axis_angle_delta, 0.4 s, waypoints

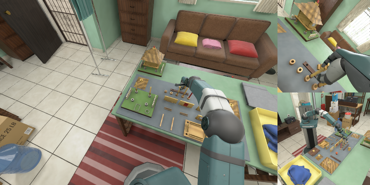R 455 645 127, 3 5 -100, 54 84 5, 15, tips 15 26 124, 15 68 126, 7 43 74. Base. Head 72 54. Camera -37 242 803, 18 55 -81, 95 -32 0

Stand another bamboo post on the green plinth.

position: 0.0 0.0 -0.1; rotation: 0.73 0.36 0.58 0.1; gripper: 0.8; thumb: 0.0 0.4 0.0; index: 0.0 -0.5 0.0; middle: 0.0 0.0 0.0
base: 0.0 0.0 0.0
